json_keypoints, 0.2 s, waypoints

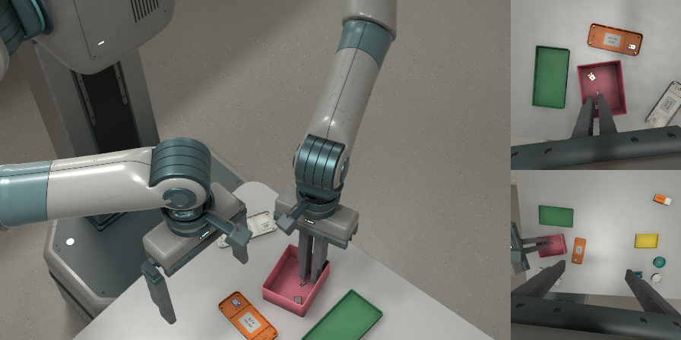R 661 -274 221, 0 0 -100, 0 -100 0, 128. L 670 -70 22, 4 -15 -99, -95 -30 0, 10. Camera 1216 -604 1278, -48 39 -78, 69 73 -6
{"right": {"points": [661.1, -274.2, 341.2, 660.9, -200.0, 221.3, 660.7, -348.0, 221.1]}, "left": {"points": [664.8, -51.4, 140.1, 655.7, -74.1, 21.7, 684.4, -65.1, 21.5]}}

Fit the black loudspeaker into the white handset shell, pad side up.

{"right": {"points": [660.9, -273.5, 341.7, 660.7, -199.5, 221.7, 660.6, -347.5, 221.7]}, "left": {"points": [642.3, -41.4, 199.4, 635.1, -66.0, 81.4, 662.2, -60.4, 81.8]}}
